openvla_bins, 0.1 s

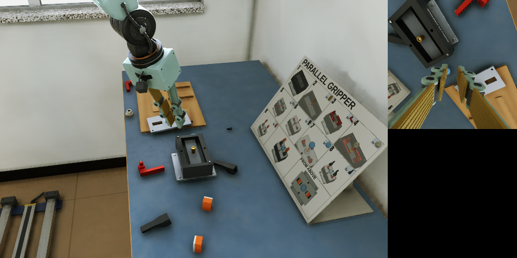R -59 -32 1025, 25 64 73, -87 -19 46, 23. Camera 710, 1 -80 -60

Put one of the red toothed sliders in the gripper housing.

118 117 142 119 111 110 37
